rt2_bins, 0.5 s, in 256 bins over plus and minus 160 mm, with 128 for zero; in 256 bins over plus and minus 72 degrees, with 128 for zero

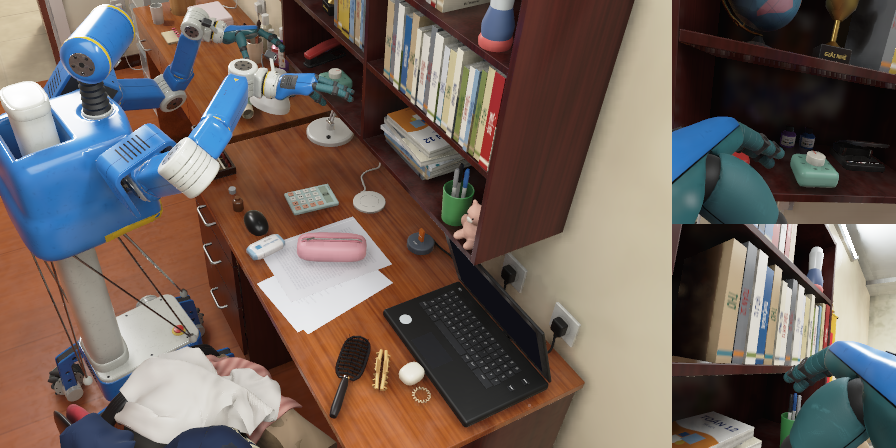R 493 -428 536, 76 -33 -56, 7 -81 58, 96, tips 15 -12 123, 21 106 124, 4 106 125. L 557 5 436, 16 -82 -55, -98 -4 -22, 96, tips 15 12 123, 21 -106 124, 4 -106 125. Camera -346 -1575 1399, 44 60 -66, 81 -59 1

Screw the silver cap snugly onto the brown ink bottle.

0 132 136 120 132 109 123 0 128 128 128 128 128 128 128 128 128 128 128 128 128 128 128 0 128 128 128 128 128 128 128 128 128
